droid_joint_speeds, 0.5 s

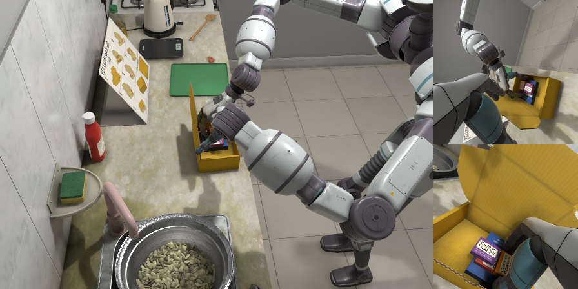R joints 114 38 -116 108 46 -57 85, 728 -82 954, 0 0 -100, 100 8 0, 64, tips 22 12 153, 30 95 155, 6 98 155. L joints 79 43 -47 94 100 -71 -85, 770 131 1134, 52 -25 -82, 40 92 -3, 119, tips 21 14 152, 30 -130 154, 5 -130 154. Torso joints 515. Base. Camera 842 1146 2112, -7 -70 -71, -100 9 1

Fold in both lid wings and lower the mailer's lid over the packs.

[0.02, 0.01, 0.01, 0.02, 0.03, -0.01, -0.02, 0.49, 0.000, 0.011, 0.000, 0.000, 0.000, 0.000, 0.000, -0.010, 0.000, 0.00, 0.00, 0.00, 0.00, 0.00, 0.00, 0.00, 0.00, 0.000, 0.000, 0.000, 0.000, 0.000, 0.000, 0.000, 0.000, 0.000, 0.000, 0.000, 0.000, 0.000]
